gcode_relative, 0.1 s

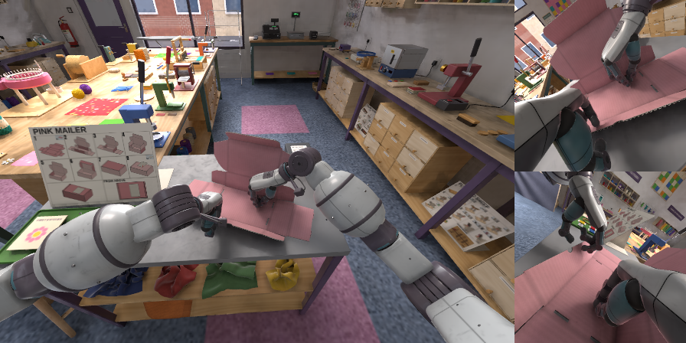R 663 -11 22, 0 9 -100, 24 97 9, 0, tips 20 56 151, 30 65 155, 7 61 153. L 561 142 42, -2 1 -100, -99 11 2, 14, tips 24 -33 133, 26 -82 135, 8 -54 93. Base. Head 0 42. Camera 197 0 603, 74 0 -67, 0 -100 0

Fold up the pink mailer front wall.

T1 G91 G1 X0.0 Y0.0 Z0.0 A0.0 B0.0 C0.0 S0.6
T2 G91 G1 X9.8 Y-1.4 Z0.5 A-0.2 B1.3 C-2.8 S14.4
